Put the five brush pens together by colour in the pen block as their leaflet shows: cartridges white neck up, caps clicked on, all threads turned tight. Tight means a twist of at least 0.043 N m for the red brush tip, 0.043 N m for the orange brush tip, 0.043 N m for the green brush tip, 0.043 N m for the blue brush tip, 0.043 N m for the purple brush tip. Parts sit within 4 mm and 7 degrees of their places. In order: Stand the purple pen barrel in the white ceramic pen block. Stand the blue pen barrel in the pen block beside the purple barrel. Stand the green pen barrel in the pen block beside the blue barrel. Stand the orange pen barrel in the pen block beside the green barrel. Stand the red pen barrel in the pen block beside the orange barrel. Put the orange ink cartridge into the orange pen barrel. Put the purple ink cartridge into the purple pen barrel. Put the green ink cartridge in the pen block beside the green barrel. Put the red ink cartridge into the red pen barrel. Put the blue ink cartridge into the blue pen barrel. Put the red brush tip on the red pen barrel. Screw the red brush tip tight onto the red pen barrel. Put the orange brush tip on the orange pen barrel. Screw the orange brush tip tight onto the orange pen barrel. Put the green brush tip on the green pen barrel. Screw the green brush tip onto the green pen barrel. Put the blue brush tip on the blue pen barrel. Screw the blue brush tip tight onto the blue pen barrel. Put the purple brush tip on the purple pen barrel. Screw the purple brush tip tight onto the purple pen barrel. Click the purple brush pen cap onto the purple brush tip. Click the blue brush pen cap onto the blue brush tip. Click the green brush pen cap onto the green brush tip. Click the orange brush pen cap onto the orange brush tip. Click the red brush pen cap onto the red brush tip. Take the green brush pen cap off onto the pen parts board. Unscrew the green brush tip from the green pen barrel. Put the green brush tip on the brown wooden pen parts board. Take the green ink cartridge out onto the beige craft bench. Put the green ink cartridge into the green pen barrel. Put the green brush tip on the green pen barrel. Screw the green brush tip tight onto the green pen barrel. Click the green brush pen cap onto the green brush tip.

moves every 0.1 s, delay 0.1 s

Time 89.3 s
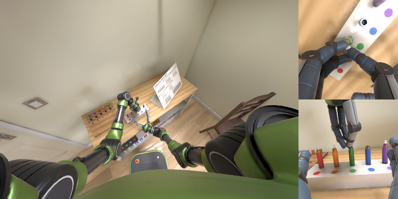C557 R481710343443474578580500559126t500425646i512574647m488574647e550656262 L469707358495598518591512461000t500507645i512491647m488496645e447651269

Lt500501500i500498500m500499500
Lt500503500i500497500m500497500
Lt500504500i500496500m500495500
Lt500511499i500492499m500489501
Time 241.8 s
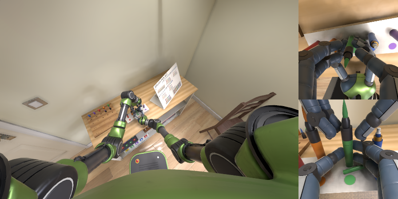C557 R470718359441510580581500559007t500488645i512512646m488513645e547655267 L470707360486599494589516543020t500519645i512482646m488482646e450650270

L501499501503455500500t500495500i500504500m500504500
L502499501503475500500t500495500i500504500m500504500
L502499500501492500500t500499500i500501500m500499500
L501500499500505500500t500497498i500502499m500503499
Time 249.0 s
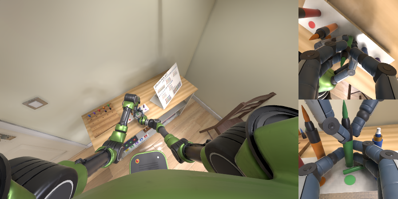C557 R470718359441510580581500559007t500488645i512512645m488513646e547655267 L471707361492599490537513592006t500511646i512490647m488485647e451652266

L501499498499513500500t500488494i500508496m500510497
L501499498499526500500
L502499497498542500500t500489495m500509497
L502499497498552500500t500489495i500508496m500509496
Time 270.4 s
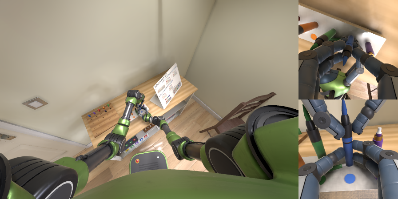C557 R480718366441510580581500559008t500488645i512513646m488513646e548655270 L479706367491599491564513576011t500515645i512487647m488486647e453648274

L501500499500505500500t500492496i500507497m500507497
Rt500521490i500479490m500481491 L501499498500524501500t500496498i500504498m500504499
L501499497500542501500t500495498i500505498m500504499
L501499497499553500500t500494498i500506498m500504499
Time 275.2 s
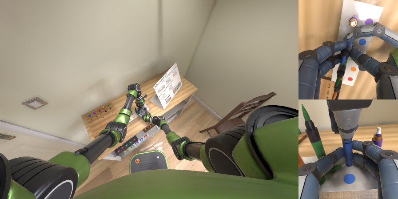C557 R480718365442510580581500559008t500487645i512512646m488512645e548655270 L480707366491599509567513427004t500510644i512488646m488490645e455640289

L499498501500495501500t500503500i500497500m500497500
Rt500523488i500481491m500483492 L499499501500476501500t500504500i500496500m500496500
L499499501501458500500t500506500i500496500m500494500
L500500500501447500500t500505501i500497500m500494501
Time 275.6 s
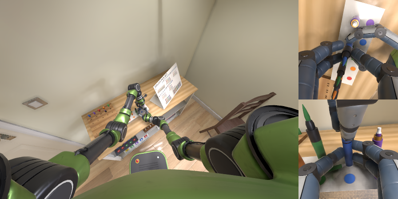C557 R480718365441510580581500559008t500487645i512512646m488512645e548655270 L480707366489599508574513434013t500515644i512484646m488486646e455640289

L500499500501443499500t500504501m500496501
L501499500501443499500i500499500m500499501
L500499500502442499500
L500499500502443500500
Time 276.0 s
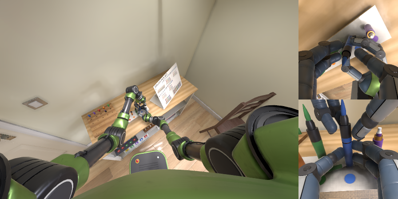C557 R480718365441510580581500559008t500487645i512512646m488512645e548655270 L480706367487599500599513499020t500519645i512482646m488481647e453644283

L500499500502443500500t500496500i500504500m500504500
L500500500501443499500i500505500m500505500
L499500500501445499500t500496500m500506500
L500499501502460499500t500496500i500505500m500506500
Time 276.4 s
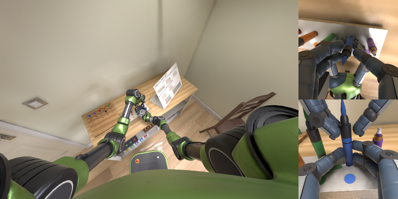C557 R480718366441510580581500559008t500487645i512512646m488512645e548655270 L479707367490599492575513565014t500516645i512485647m488485647e453648276

L501499500502477500500t500496500i500504500
L501500500501493500500t500497499i500502499m500503499
L501500499500505500500t500494497i500505498m500505497
L501500498499525501500t500490495i500509496m500509496
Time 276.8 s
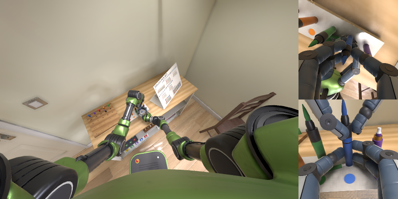C557 R480718366442510580581500559008t500487645i512512646m488512645e548655270 L480707368493599491554512583007t500512645i512488646m488489647e453649274

L501499497499542501500
L501499498499553500500t500494498i500506498m500505498
L501499498499557500500i500506498
L501499497499558500500t500493497i500507497m500505498
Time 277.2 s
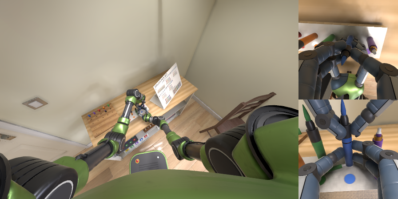C557 R480718366442510580581500559008t500487645i512512645m488512645e548655270 L480707367488599495588513545004t500511644i512489646m488491646e453647277

L501499497499558499500t500491497i500509497m500506498
L500499497499557499500t500491496m500507497
L500499497499557500500t500491496
L499498497499557500500i500510496m500508497
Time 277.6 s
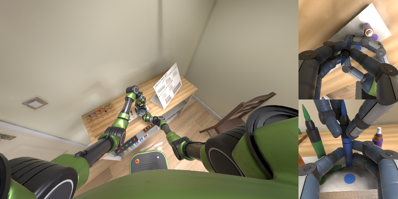C557 R480718365442510580581500559008t500487645i512512646m488512645e548655270 L480707366487599502598513484003t500510644i512489646m488491646e454644283

L499498498499555500500t500493497i500507497m500506498
L500498498499540500500t500498499i500503499m500502499
L500499499499523500500t500501500i500499500m500499500
L500499500499507501500t500502500i500498500m500498500
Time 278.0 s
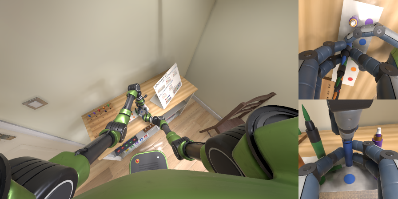C557 R480718365442510580581500559008t500487645i512512646m488512645e548655270 L480707366491599510565513425004t500511644i512488646m488491646e455640289

L499498501500495501500t500503500i500497500m500497500
L499498501501476501500t500504500i500496500m500496500
L500499501501458500500t500506501i500494500m500492500
Rt500524487 L500499500501447499500t500506501i500496500m500492500
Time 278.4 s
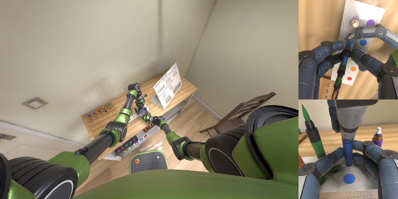C557 R480718365441510580581500559008t500487645i512512646m488512645e548655270 L480707366489599508574514434012t500515644i512484646m488487646e455640289

L500499499501443499500t500504501
L500499500501442499500m500498501
L500500500501442499500
L500500500501443499500
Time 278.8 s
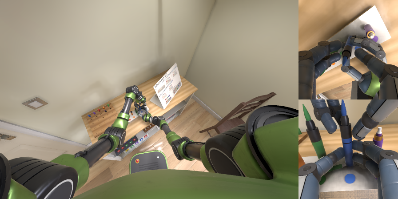C557 R480718365441510580581500559008t500487645i512512645m488512645e548655270 L480706367487599500599513500021t500519645i512481647m488480646e453644283

L500500500501443500500t500497500i500504500m500504500
L500499500502443500500t500496500i500505500m500506500
L500499500502446500500t500496500i500505500
L500499500502460500500t500496500i500505500m500506500
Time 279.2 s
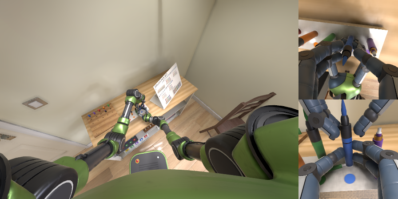C557 R480718365441510580581500559008t500487645i512512645m488512645e548655270 L479707367490599492575513565015t500517645i512485647m488484647e453648276

L501500500501477500500t500496500i500505500m500505500
L501500500501490500500t500499500i500501500m500501500
Lt500497499i500503499m500503499
Lt500494497i500505497m500505497
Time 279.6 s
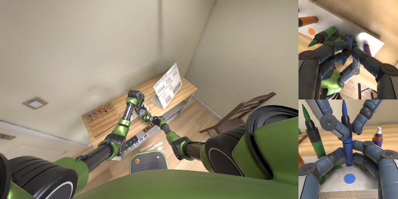C557 R480718366442510580581500559008t500487645i512512646m488512645e548655270 L480707368493599491553512584009t500513645i512487647m488488647e454649274

L500499499t500496498i500504498m500504498
hold
L500499499500501500500t500495498i500505498m500504498
L500499499500503500500i500506498
L500499499500509500500t500494498m500505498
